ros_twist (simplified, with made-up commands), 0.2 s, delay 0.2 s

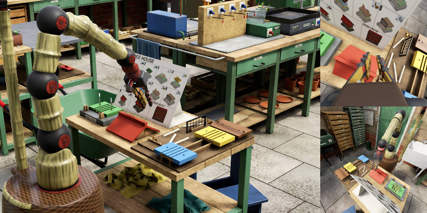R 553 84 148, 47 9 -88, 49 -85 17, 20. Base. Camera -760 -1544 952, 60 71 -37, 76 -65 -1

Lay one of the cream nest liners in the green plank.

twist: {linear: {x: 0.046, y: -0.152, z: -0.037}, angular: {x: 0.09, y: 0.70, z: -0.63}}
gripper: {position: 0.020}
cmd_vel: {linear: {x: 0.000, y: 0.000}, angular: {z: 0.00}}
